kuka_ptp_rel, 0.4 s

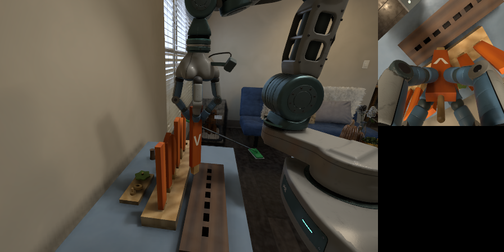R joints 55 -62 -16 124 2 71 0, 400 -113 263, 1 -1 -100, 100 9 1, 18, tips 0 -18 155, 19 0 156, 0 19 156, -19 0 156. Torso joints 589. Base. Camera 374 371 405, 9 -94 -34, -100 -10 1

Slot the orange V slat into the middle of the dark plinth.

PTP_REL {A1 1.01, A2 -10.27, A3 1.05, A4 -0.77, A5 -0.31, A6 -0.42, A7 -7.12}
GRIP(3.1)
